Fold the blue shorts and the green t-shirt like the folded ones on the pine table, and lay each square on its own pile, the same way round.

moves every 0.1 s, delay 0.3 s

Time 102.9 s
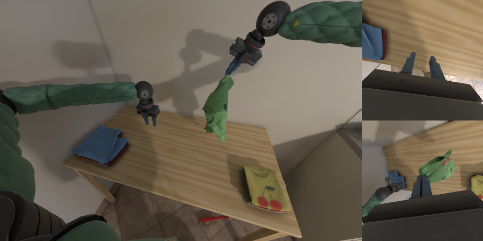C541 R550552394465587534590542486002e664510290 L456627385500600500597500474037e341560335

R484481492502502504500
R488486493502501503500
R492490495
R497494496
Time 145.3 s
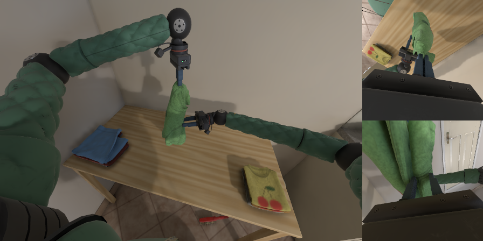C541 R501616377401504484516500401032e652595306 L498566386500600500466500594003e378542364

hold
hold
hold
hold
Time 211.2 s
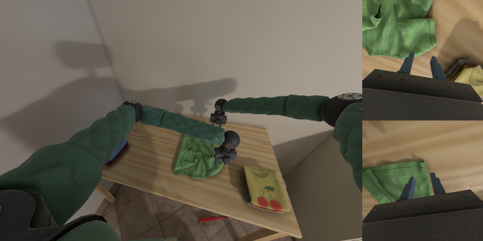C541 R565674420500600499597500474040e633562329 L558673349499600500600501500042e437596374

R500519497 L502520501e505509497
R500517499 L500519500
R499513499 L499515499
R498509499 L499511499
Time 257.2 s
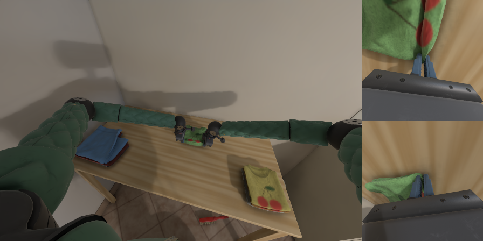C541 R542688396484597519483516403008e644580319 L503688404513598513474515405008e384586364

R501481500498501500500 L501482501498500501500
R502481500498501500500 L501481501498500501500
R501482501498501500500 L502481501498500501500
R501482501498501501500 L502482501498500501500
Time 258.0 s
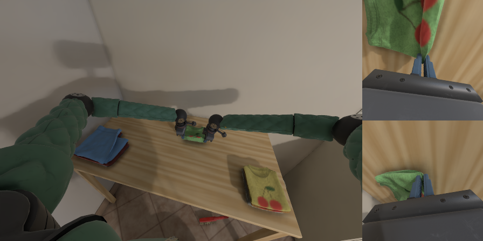C541 R542677397483598514480511403008e645574319 L504676406510599507474510404008e384580365

R501486500498500501500 L501486500499500501500
R500489500e494498505 L501489500
R501493500 L501492500499500500500
R501496499
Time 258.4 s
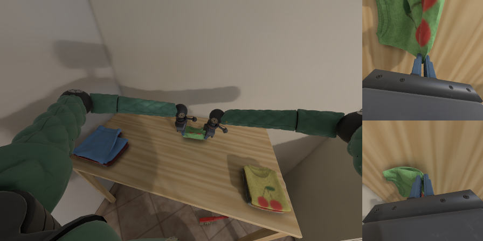C541 R543670398483598512479508403008e646570319 L504670406510599505474508404008e384576365

hold
hold
hold
hold
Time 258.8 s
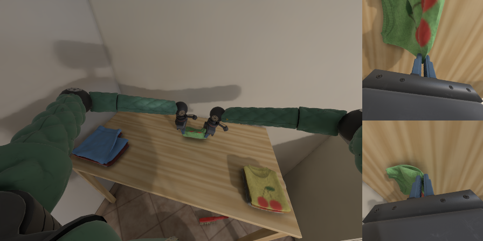C541 R543668398483598511479507402008e646569319 L504668407510599504474506404008e384576365

R500496499 L501496499
R500493500 L501493500
R501489501 L501488501
R502485502499501500500 L501485502499500501500
R502480503 L502481503
R502477504499500500500 L502477503
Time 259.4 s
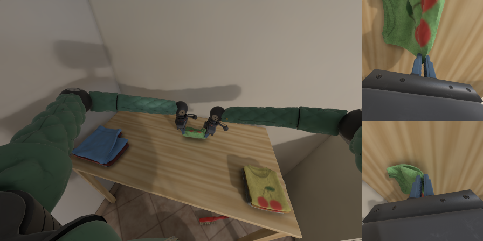C541 R542666399483598511479507402008e646568319 L504666407510599504474506404008e384575365

R502475503 L502475504499500500500
R502473504499500500500 L502473504
R502474504 L502474504
R502473505499500501500e495490505 L503472505499500500500e508490505
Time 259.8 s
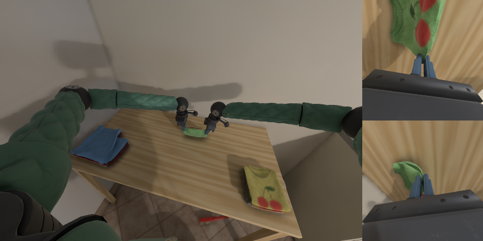C541 R543659400483598509479506402008e646564319 L505659409509600503474505404008e384571366

R502474504e496490504 L502473504e508489505
R502473504499500500500 L503473504499500501500
R503473504499500500500 L503473504
R503473504 L503473504499500501500
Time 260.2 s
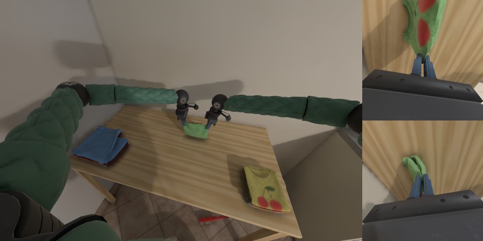C541 R544648403482598508479504402008e647558319 L505648411509600501474504403008e384566367

R503473504499500500500 L502474504
R502473504499500500500 L502474504499500500500
R502473505499500500500 L502473504499500500500e508491504
R502475504 L502474504e510489505
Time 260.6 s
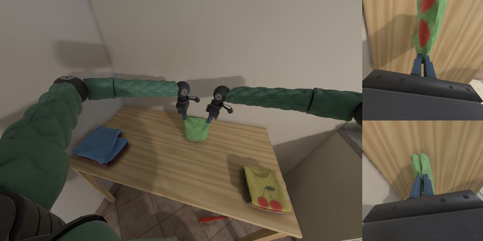C541 R544637405482598507479503402008e647553319 L506637413508600500474502403008e385562367

R502474504499500501500 L503474504499500500500
R502476503 L502476504
R502478503499500500500 L502477504499500501500
R501483502e493496506 L502483502
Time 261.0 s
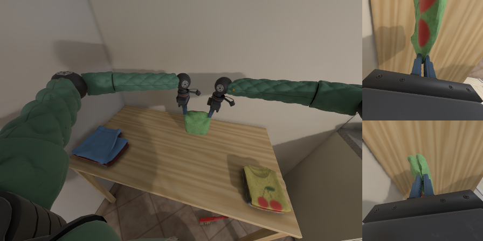C541 R545627407482598506479502402008e647549319 L507627416508600499474501403008e386556368

R501487501e494498505 L502488501
R501490500e494500505 L501490500
Re494504505 L500496499
hold
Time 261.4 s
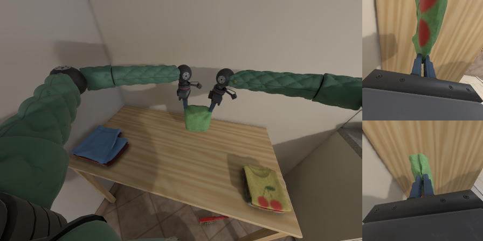C541 R545620409482598504479500402008e646546319 L507620417507600498474500403008e387554368

hold
hold
hold
hold
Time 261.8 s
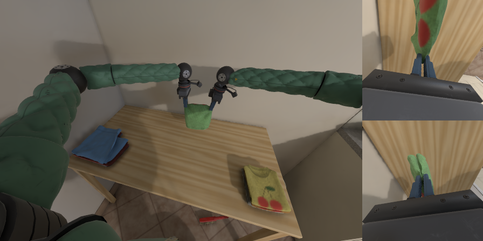C541 R545618409482598504479500402008e646545319 L507618418507600498474500403008e387553369

R501498498
hold
hold
hold
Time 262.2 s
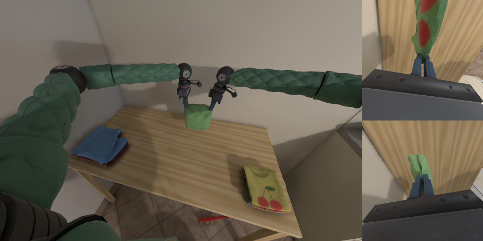C541 R545618409482598504479500402008e646545319 L507618418507600498474500403008e387553368

hold
hold
hold
B500500499
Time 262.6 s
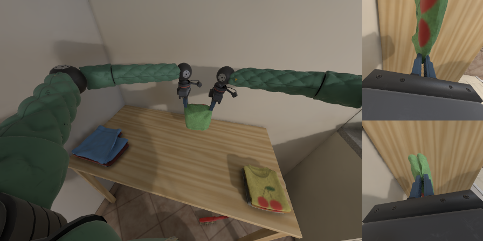C541 R545618409482598504479500402008e646545319 L507618418507600498474500403008e387553368

B496497491
B490493477
R503498497500500501500 B483489461
B477486447
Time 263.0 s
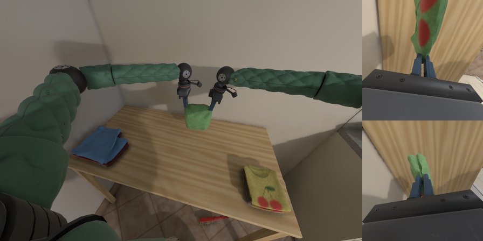C541 R545618409482598504479500402008e647545318 L507618418507600498474500403008e388553369

R505496495 B471483435
B468481429
B468480428
B469480430
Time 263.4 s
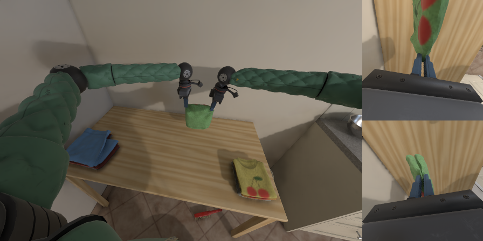C542 R547618407482598504479500402008e653544309 L509618416508600497474499403008e394552367

B473483438
B479486450
B486489465
B493494481
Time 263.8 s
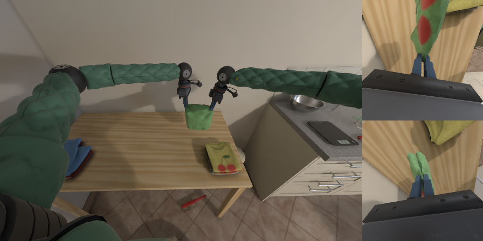C541 R545617409481598504479500402008e647545315 L507617418507600498474500403008e389553370

hold
hold
hold
hold
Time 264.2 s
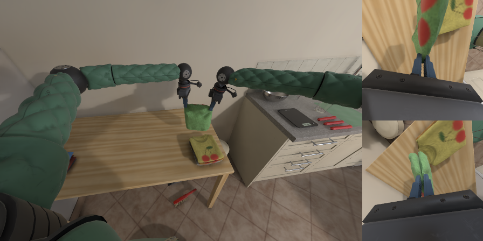C541 R545618410481598504479500402008e644545321 L507618419507600498475500403008e386553370

hold
hold
hold
hold
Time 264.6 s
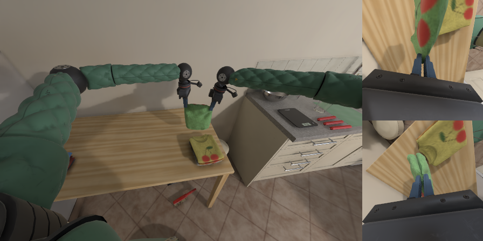C541 R546618409482598504479500402008e647545318 L507618417507600498474500403008e387553368

R500499499 L500499499
hold
hold
hold
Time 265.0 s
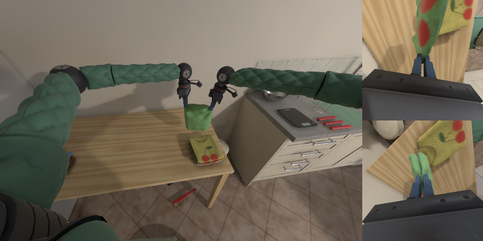C541 R545618409481598504479500402008e646545319 L507618418507600498474500403008e387553369

hold
hold
hold
hold
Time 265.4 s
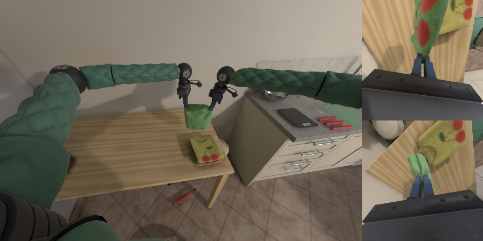C541 R546617409482598504479500402008e646545319 L507618417507600498474500403008e387553368

hold
hold
hold
hold
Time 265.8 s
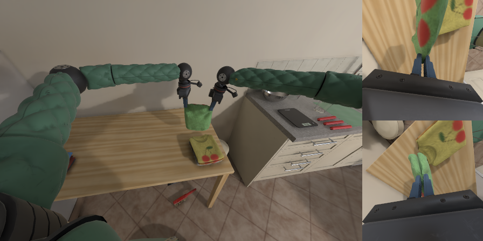C541 R546618409482598504479500402008e646545319 L507618418507600498474500403008e387553368

hold
hold
hold
R502498500500499500500 L501498498500499500500
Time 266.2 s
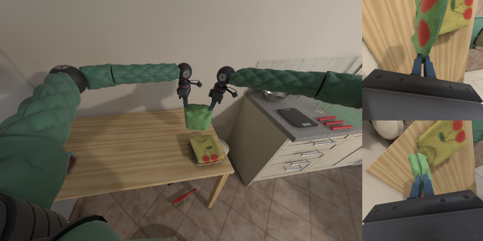C541 R546618409482598504479500402008e646545319 L507618418507600498474500403008e387553368

R503498501500498500500 L502498498500498500500
R504499502500497500500 L504499497500497500500
R505499504500496500500 L505499496500496500500
R507499505500494500500 L506499494500494500500
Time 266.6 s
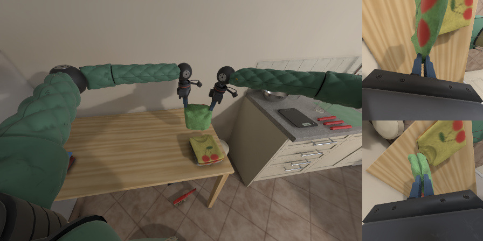C541 R546617409482598504480500402008e646545319 L507618417507600498476500403008e387553368

R508500506501493500500 L507499493501492500500
R508501506501492500500 L507500493501491500500
R508501506500492500500 L507500492500491500500
R507501505500492500500 L507501492500491500500
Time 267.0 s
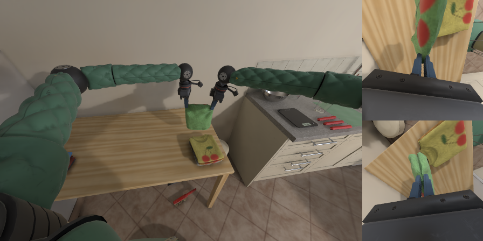C541 R548618412481598502488500401008e646546319 L509618416508600499484500401008e388553369

R506501504500491500500 L506501493500491500500
R506502503500491500500 L506502492500491500500
R505502502500491500500 L505502492500491499500
R504503501500492500500 L505503492500491499500e508504504
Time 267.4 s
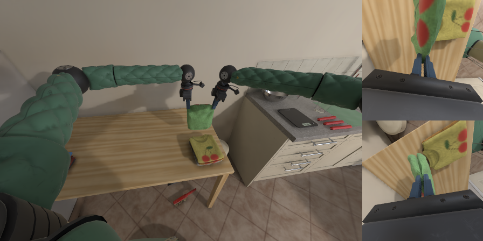C541 R551619414481598500498500400008e645548320 L512619414508600500496500400008e389554369

R504503500501492500500 L504503492500491500500e508502504
R503504500501492500500 L504503491501492500500
R502505499501493501500 L502505492501493500500
R501508498502495501500 L501508492501495500500
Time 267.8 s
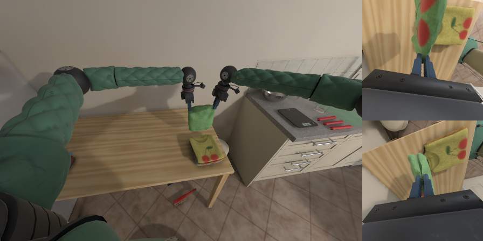C541 R553621416481598498512500401008e645550320 L514621411509600501510500401008e389554370

R501510497502496500500 L502511492502496500500
R501513496502496500500 L502513492503496501500
R501514496503497501500 L502514492503496501500
R502515496503497501500 L502514491503497501500
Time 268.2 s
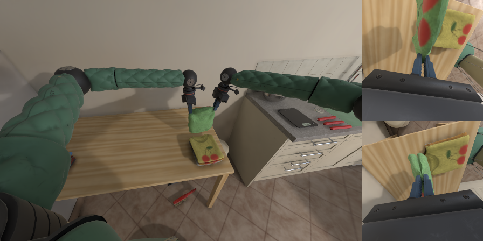C541 R553624416481598498520502402008e645552320 L514624408509600503518501402008e389556369

R502512495503498501500 L503512491503498500500
R502511494504499501500 L502511491504499501500
R502511493505499501500e503508497 L502511489504499501500
R503511492505500501500 L503511488504500501500
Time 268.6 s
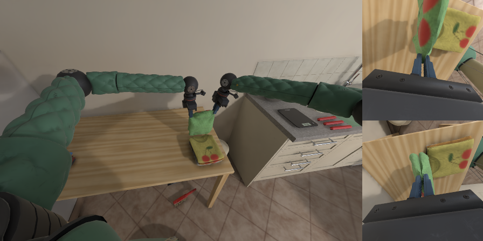C541 R553630415480598500524505403008e647556319 L515630405507599508522506403008e389558370

R502510491505500501500 L503510489505500501500
R503512489505500501500 L502511488505500501500
R503510488505500501500 L503510487505500501500
R503510487504500502500 L503510487505500501500
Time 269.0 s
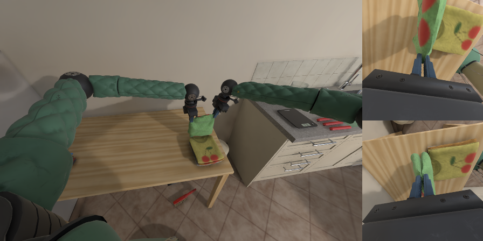C541 R554637412479597507525512404008e650559316 L516637402506599513523511403008e390561370

R503510486505500502500 L503510486505500502500
R504510485505500501500 L503510487505500502500
R504509484505500501500 L504510486505500501500
R503509485505500501500 L503510486505500501500e511506504
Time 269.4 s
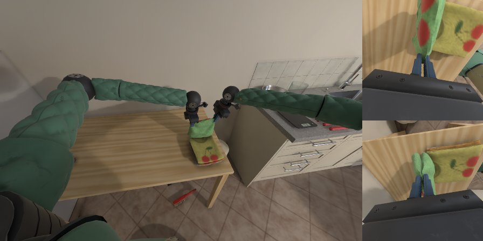C541 R555642408477596513524519405008e655562311 L517642397504598520523519404008e392563371

R503510484505500501500e508510491 L503510485505500501500e510505504
R504511484504500501500e508507491 L503509485505500501500
R504509484504500502500e508507490 L503509486505500501500
R503510484505499501500 L502510486505500501500
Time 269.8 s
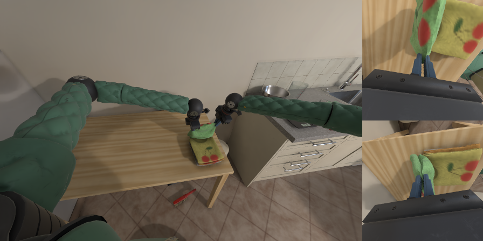C541 R557646401475595521524527407008e660563306 L518646391502596528522527406008e394563372

R503510484505500501500 L503510486505500501500
R502510485505500501500 L503510485504500501500
R503510486505500501500 L502510486504500501500
R503511486505500501500 L502511487505500502500
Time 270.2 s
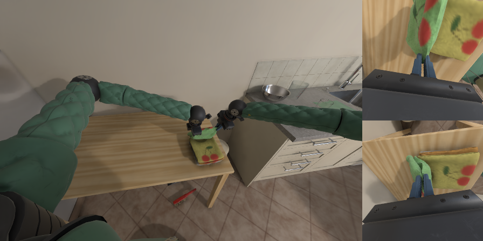C541 R558650396473593526524533409008e665566300 L519650386501594534522533408008e397566373

R503510486505500501500 L502511487506500502500
R502510487506500502500 L503511486506500501500
R502510486506500502500 L502510486506500501500
R503511486506500501500 L502510486506500501500
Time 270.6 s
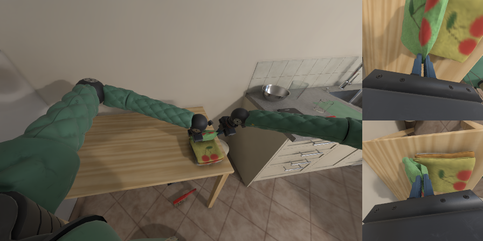C541 R560655390472590533523540411008e669569294 L521655380499591541521540411008e402570374

R502510487506500501500 L502511486506500501500e517508503
R502511486505500501500 L502511486505500501500e515508503
R502511486505500502500 L502510486505500502500
R502511486506500502500 L502510486506500502500
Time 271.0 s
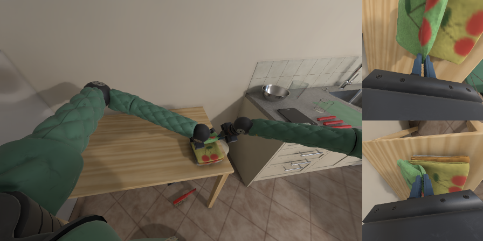C541 R561659385470587540522547415008e672575288 L522659376498588548521547414008e407573375

R503510487506500501500 L502510487506500501500
R501510486506500501500 L502510486506500501500
R501509486506500501500 L501509486505500501500
R502509486505500501500 L501509486505500501500
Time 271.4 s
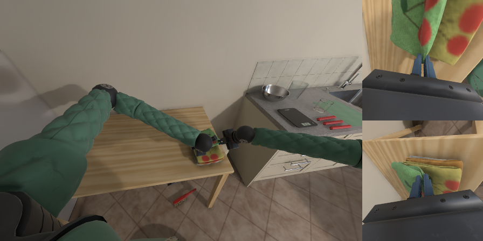C541 R562665380468582547520554418008e675580281 L523664371496584554519554418008e413578376

R502508487505500501500 L502509487505500501500
R502508488505500501500 L502508487505500501500
R502507488505500501500e503510488 L502507488505500501500
R501506489504500501500e502507491 L501505489504500501500
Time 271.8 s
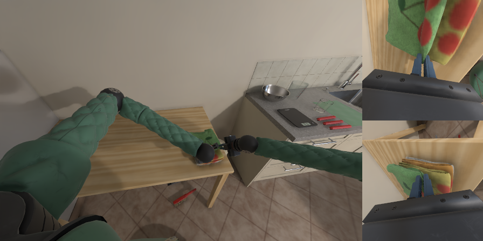C541 R563669375467578553520560423008e678586274 L524669365495580560518560422008e419583377

R501504491503500501500 L500504491503500501500
R500503493503500501500 L500504493502500501500
R499503495 L500504495
L499503498500500500500
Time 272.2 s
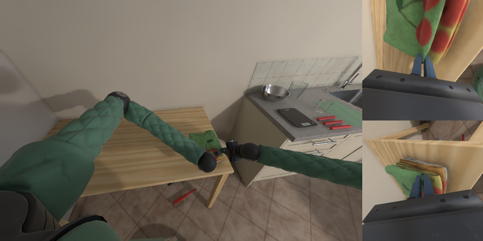C541 R564672371466574558519566427008e679590268 L525672361493575566518566427008e424586377

hold
hold
R499500499
hold
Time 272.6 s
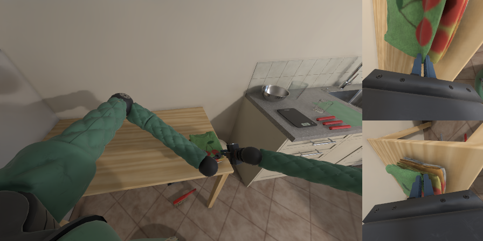C541 R564673369465572559518567428008e680592267 L526673360493574567517567428008e425587377

L499500499
R499499498 L498500498
R498499497 L498499497
R498498497 L498499496
R497497496 L498498496
R497497497 L497497497500500500497
R498497498 L497497498
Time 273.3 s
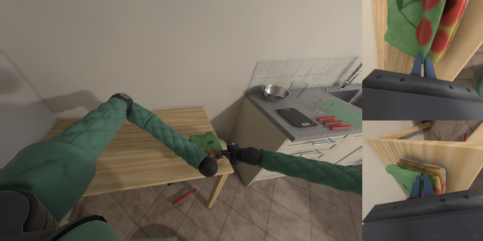C541 R564673369465572559518567428008e680592266 L525673359493574567517567428008e425588377

R498496499500500500506 L498497499499500500506e500496501
R498496500 L498497501
R498497502500500499514 L498497502500500500515
R498497502 L498498502
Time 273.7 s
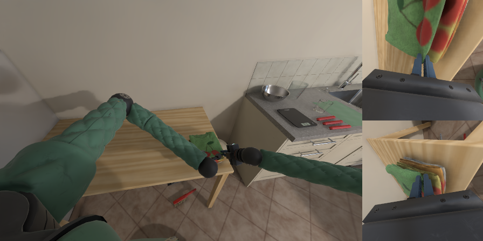C541 R564672368465573559518567428008e680591266 L525672359493574567517567428007e425587377

R498498502500499500504 L498498502500500500503
R498496499 L498496500
R499495496500500500500 L499496496
R500494492 L500494491
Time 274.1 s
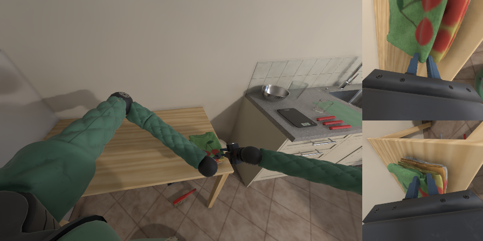C541 R564671369465573559518567428025e680591267 L525671359493574567517567428025e425586377

R501493488500500500503 L501493488500500500504
R501492484 L501492485
R501491483 L502491483
R501490483 L502490483e510500501
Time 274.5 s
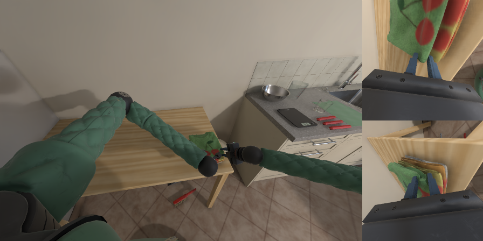C541 R564669366465573559518567428029e681590264 L525669357493574567517567428029e426586377

R501489486500500500505 L501489485500500500505
R501486491 L498487491497500499500
R501483496500500500505e503487501 L493486496494500499504
R503479499 L486484500493500499500
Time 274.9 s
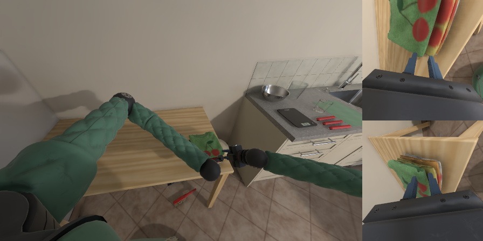C541 R565666361465573559518567428033e683588259 L526666351493574567517567428034e429586378

R506477501500500499503 L480482500493500499504
R509474501 L476481502492500499500
R510473501500500500504 L473481502492499498504e458482495
R510476501 L473484503492499498500e458483493
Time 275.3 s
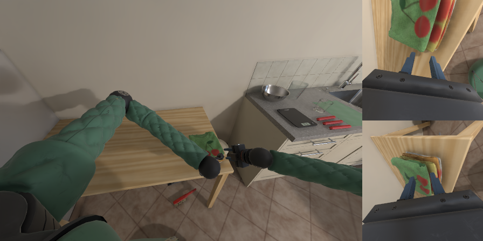C541 R566659359465573559518567428042e685583258 L522660350494579561518561423042e420582377

R509479502499500500503 L473486504492500499503e459484491
R509480502497500500500 L473487506493500499500e459486489
R510481503496500499504 L472488507493500499503e458486487
R509482503496500499500 L472489508493500499500e458485486
